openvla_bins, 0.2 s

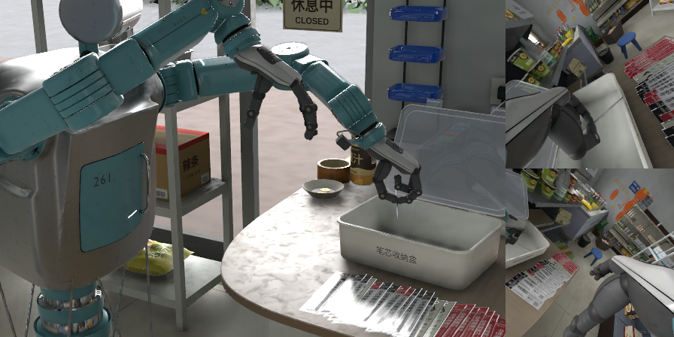R 45 -72 1280, 2 95 31, 87 14 -48, 96, tips 15 -12 123, 21 106 124, 4 106 125. L 294 73 1539, 2 95 31, -97 -6 24, 0, tips 18 -38 106, 19 -52 107, 7 -44 65. Camera 678, -2 -95 -31

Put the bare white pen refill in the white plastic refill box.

128 128 128 128 128 128 255 128 128 128 128 128 128 128 128 128 156 137 143 128 115 124 0 128 128 128 128 128 128 128 128 128
